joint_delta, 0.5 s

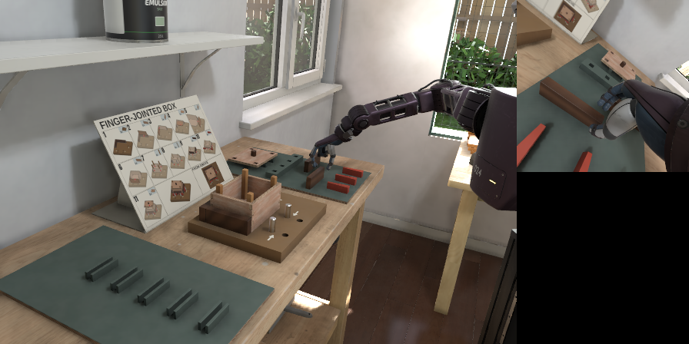R joints 101 104 -120 103 60 -39 46, 372 -514 58, 5 9 -99, 87 -49 0, 34, tips 13 16 104, 20 62 105, 5 62 105, -9 34 55, -18 33 50. Torso joints 710. Base. Camera 614 817 549, -2 -93 -37, -100 0 5

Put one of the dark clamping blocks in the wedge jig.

R490485469485475538532501t500499500i500500500m500500500r500500500l500500500 B500500500
